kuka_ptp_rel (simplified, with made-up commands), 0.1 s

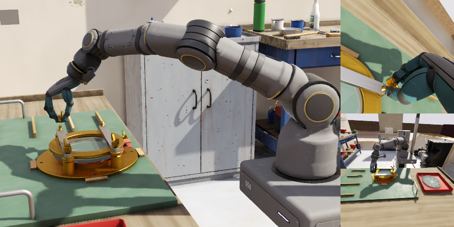R joints 12 59 -58 61 75 54 -51, 561 -366 108, 0 -1 -100, 94 -35 0, 7, tips 13 29 104, 18 46 105, 4 51 104. Torso joints 530. Base. Camera 644 873 476, -28 -92 -29, -95 30 -1

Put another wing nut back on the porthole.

PTP_REL {A1 -0.04, A2 0.05, A3 -0.10, A4 -0.01, A5 0.09, A6 0.04, A7 0.00}
GRIP(0.0)
